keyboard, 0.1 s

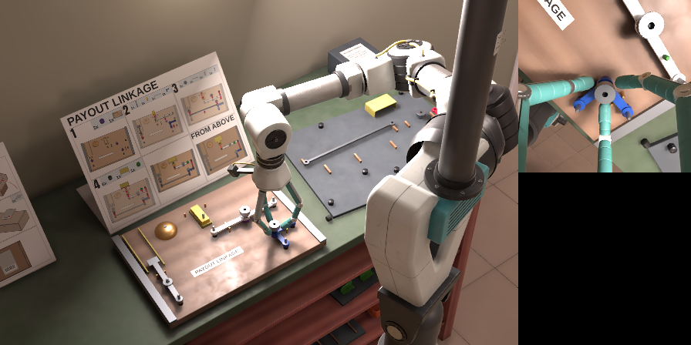R -24 1336 1203, 1 100 0, 57 0 82, 29, tips 0 -21 200, 18 10 200, -18 10 199. Base. Camera 1395, -3 70 72, 100 4 0

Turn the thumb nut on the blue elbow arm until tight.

> f1 w1 q13
